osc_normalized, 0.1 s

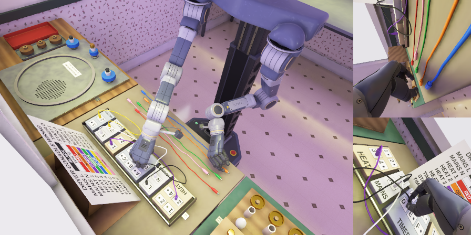R 634 73 73, 5 -12 -99, 91 41 0, 0, tips 15 35 124, 16 56 126, 7 44 68, -9 40 60, -21 40 54. L 375 295 33, -7 82 -58, -99 -11 -4, 12, tips 14 -28 124, 15 -66 126, 7 -44 74, -10 -40 66, -21 -39 60. Base. Camera 883 437 920, -47 -41 -78, -71 70 7

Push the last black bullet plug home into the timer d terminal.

[-0.001, 0.000, 0.010, 0.000, 0.000, 0.000, 1.00, 0.000, 0.000, 0.000, 0.000, 0.000, 0.000, 0.000, 0.000, 0.000, 0.000, 0.000, 0.000, 0.000, 0.000, 0.000, 0.000, 0.000, 0.000, 0.000, 0.000, 0.000, 0.75, 0.000, 0.000, 0.000, 0.000, 0.000, 0.000, 0.000, 0.000, 0.000, 0.000, 0.000, 0.000, 0.000, 0.000, 0.000, 0.000, 0.000, 0.000]
